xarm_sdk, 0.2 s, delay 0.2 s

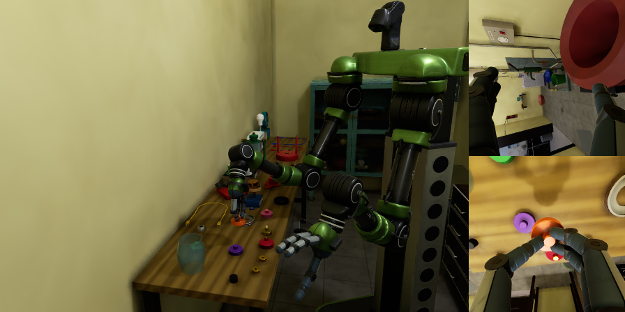R 604 -19 121, 0 0 -100, -50 -87 0, 7, tips 0 -12 144, 12 12 146, -12 12 146. L 586 512 230, 82 47 -33, -29 -17 -94, 126, tips 0 75 145, 12 -74 147, -12 -74 147. Base. Camera 815 1122 690, -17 -94 -28, -98 19 -5
right.set_servo_cartesian([603.9, -18.7, 120.5, 180.0, -0.1, -29.8])
right.set_gripper_position(45)
right.move_thumb(0.0, -11.7, 143.8)
right.move_index(11.5, 12.5, 146.3)
right.move_middle(-11.5, 11.8, 146.2)
left.set_servo_cartesian([585.9, 512.3, 230.2, -109.5, 0.0, -59.9])
left.set_gripper_position(850)
left.move_thumb(0.0, 75.2, 145.4)
left.move_index(11.5, -74.1, 146.5)
left.move_middle(-11.5, -74.1, 146.5)
base.move(0.0, 0.0, 0.0)

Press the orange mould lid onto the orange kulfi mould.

right.set_servo_cartesian([583.6, -135.0, 143.0, 179.3, 0.3, -39.7])
right.set_gripper_position(0)
right.move_thumb(0.0, 7.2, 133.9)
right.move_index(11.5, -5.1, 138.6)
right.move_middle(-11.5, -5.5, 138.6)
left.set_servo_cartesian([585.7, 512.1, 230.3, -109.5, 0.0, -59.9])
base.move(-0.1, 0.0, 0.0)
